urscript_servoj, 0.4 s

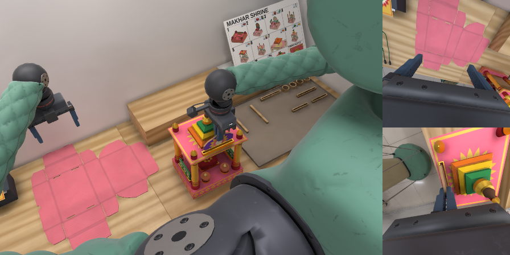R joints 53 46 -76 133 62 -97 -1, 509 -114 290, 0 0 -100, 99 -11 0, 4. L joints 50 44 -51 97 63 -101 40, 809 303 318, 0 0 -100, 0 -100 0, 110. Torso joints 945. Base. Camera 7 294 1043, 57 -35 -74, -56 -83 -4
servoj([0.9325, 0.7959, -1.3334, 2.3194, 1.0815, -1.6916, -0.0248]) # right
rq_move(246) # right
servoj([0.8804, 0.7660, -0.8876, 1.6874, 1.1022, -1.7638, 0.7049]) # left
rq_move(0) # left
set_torso([0.945])
set_base([0.000, 0.000, 0.0000])

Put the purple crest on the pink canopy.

servoj([0.9160, 0.7945, -1.3477, 2.3035, 1.0533, -1.6765, -0.0345]) # right
rq_move(255) # right
